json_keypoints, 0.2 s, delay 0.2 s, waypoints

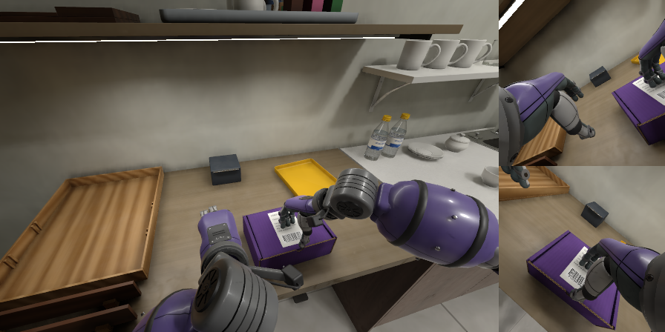R 431 -130 92, -10 6 -99, 90 42 -7, 56, tips 15 11 124, 21 82 126, 4 82 125, -12 83 121. L 369 40 159, 39 10 -91, -88 -26 -41, 70, tips 14 -5 125, 21 -89 126, 4 -89 125, -12 -89 122. Base. Camera 105 -3 532, 82 -3 -57, -4 -100 0
{"right": {"points": [443.1, -136.7, 211.0, 396.9, -145.9, 94.3, 465.5, -113.9, 89.3], "thumb": [15.2, 11.3, 124.4], "index": [21.2, 82.1, 125.5], "middle": [4.0, 82.2, 124.8], "ring": [-12.2, 82.6, 121.4]}, "left": {"points": [322.1, 28.2, 268.9, 330.2, 28.5, 141.1, 408.7, 51.8, 177.5], "thumb": [14.5, -4.5, 124.7], "index": [20.8, -89.1, 125.7], "middle": [4.0, -89.1, 125.4], "ring": [-12.4, -89.3, 121.7]}, "base": [0.0, 0.0, 0.000]}

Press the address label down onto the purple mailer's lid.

{"right": {"points": [432.6, -116.3, 211.2, 394.4, -143.6, 94.3, 464.2, -112.1, 89.3], "thumb": [14.4, 11.4, 124.4], "index": [21.2, 82.0, 125.5], "middle": [3.9, 83.1, 125.4], "ring": [-12.3, 82.6, 121.5]}, "left": {"points": [321.3, 28.1, 269.5, 329.7, 28.7, 141.6, 408.6, 51.9, 178.7], "thumb": [14.6, -4.5, 124.5], "index": [20.7, -89.3, 125.3], "middle": [4.0, -88.9, 125.3], "ring": [-12.3, -88.9, 121.7]}, "base": [0.0, -0.2, 0.000]}
